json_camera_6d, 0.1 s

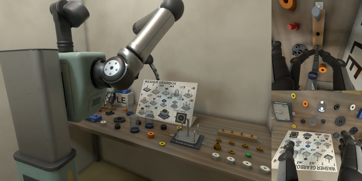R 67 -83 1004, 3 97 22, -92 -6 38, 126, tips 0 -75 145, 23 74 147, 0 74 147, -23 74 147. L -210 101 1374, -1 99 16, 57 -12 81, 7, tips 0 14 144, 23 -96 134, 0 -11 146, -23 -97 134. Base. Camera 1291, -3 -97 -22
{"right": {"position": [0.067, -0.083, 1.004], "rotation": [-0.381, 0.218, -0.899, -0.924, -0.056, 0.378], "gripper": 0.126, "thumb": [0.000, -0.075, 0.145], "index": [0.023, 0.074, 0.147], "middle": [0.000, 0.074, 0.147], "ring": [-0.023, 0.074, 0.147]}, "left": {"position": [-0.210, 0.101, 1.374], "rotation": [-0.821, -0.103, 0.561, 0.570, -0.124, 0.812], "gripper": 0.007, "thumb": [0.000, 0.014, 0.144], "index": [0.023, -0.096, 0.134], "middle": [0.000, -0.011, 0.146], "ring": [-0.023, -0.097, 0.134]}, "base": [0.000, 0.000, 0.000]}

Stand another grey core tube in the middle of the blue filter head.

{"right": {"position": [0.067, -0.083, 1.003], "rotation": [-0.381, 0.218, -0.899, -0.924, -0.055, 0.378], "gripper": 0.126, "thumb": [0.000, -0.075, 0.145], "index": [0.023, 0.074, 0.147], "middle": [0.000, 0.074, 0.147], "ring": [-0.023, 0.074, 0.147]}, "left": {"position": [-0.222, 0.074, 1.359], "rotation": [-0.821, -0.103, 0.562, 0.571, -0.122, 0.812], "gripper": 0.000, "thumb": [0.000, 0.005, 0.142], "index": [0.023, -0.089, 0.139], "middle": [0.000, 0.002, 0.141], "ring": [-0.023, -0.091, 0.139]}, "base": [0.000, 0.000, 0.000]}
